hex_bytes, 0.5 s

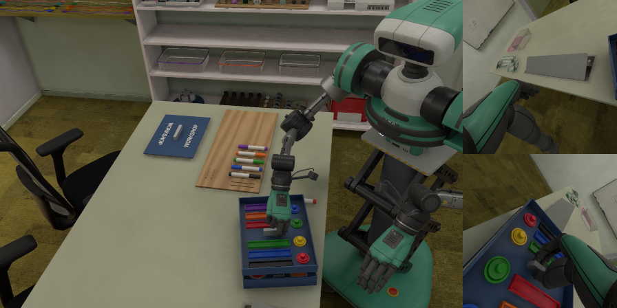R 84 1102 960, -20 98 -1, 2 -1 -100, 6, tips 15 37 124, 24 58 126, 6 58 125, -10 42 56, -22 41 51. L 307 951 684, -1 100 0, 79 1 62, 96, tips 15 12 123, 21 -106 124, 4 -106 125, -13 -107 122, -28 -104 102. Base. Camera 1196, -4 63 78, 100 6 0

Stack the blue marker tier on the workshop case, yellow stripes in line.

83A8038D57FB81D803FFF800800800800800800800800800800800800800800800800800800800800800000800800800800800800800800800800800800800800800800800800
